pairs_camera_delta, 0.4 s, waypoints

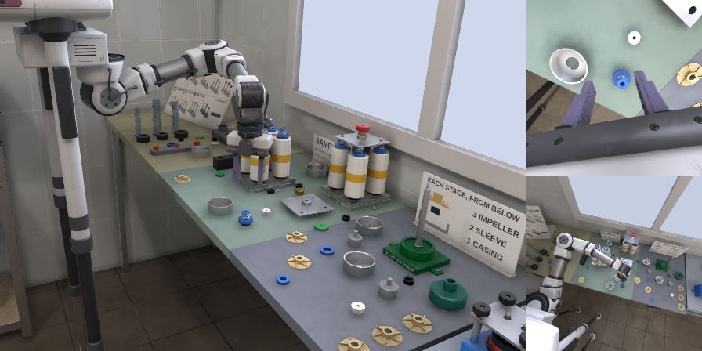R -38 6 1273, -3 92 38, 96 13 -24, 52. Base. Camera 588, 4 -93 -36

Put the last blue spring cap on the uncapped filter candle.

position x=-7 y=+61 z=-21 rotation rx=-1.4 ry=-0.1 rz=+0.1
